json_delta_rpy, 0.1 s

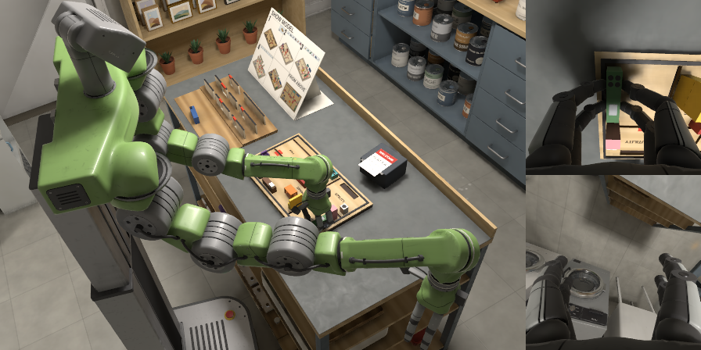R 623 -466 298, 0 0 -100, 76 64 0, 126, tips 18 -74 147, 18 74 147, -18 74 147, -18 -74 147. L 506 35 45, -1 0 -100, -33 94 1, 18, tips 18 18 146, 18 -17 146, -18 -17 146, -18 17 146. Base. Camera 244 -926 1353, 8 68 -73, 97 -21 -10

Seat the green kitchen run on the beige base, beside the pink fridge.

{"left": {"position": {"x": 0.0, "y": 0.3, "z": 1.7}, "grip": 0.18, "thumb": {"thumb_x": 0.0, "thumb_y": 1.2, "thumb_z": 0.0}, "ring": {"ring_x": 0.0, "ring_y": 1.3, "ring_z": -0.1}}}
